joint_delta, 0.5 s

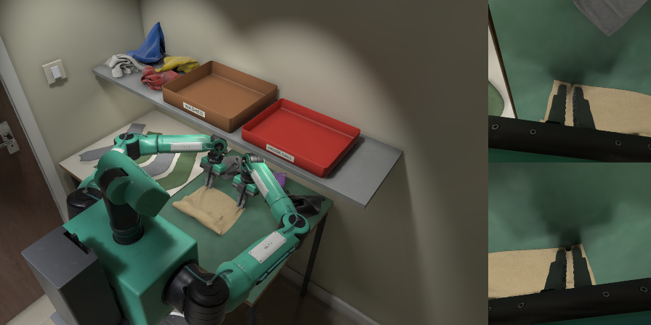R joints 78 7 -83 67 -86 100 -119, 598 32 796, -34 0 -94, 0 -100 0, 10. L joints 79 36 -84 82 -85 102 -132, 604 217 796, -34 0 -94, 0 -100 0, 10. Torso joints 514. Base. Camera -263 -590 1960, 61 44 -66, 60 -80 3

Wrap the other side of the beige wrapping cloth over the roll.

R498496501498500495500497 L499494500497500499502490 B500500500
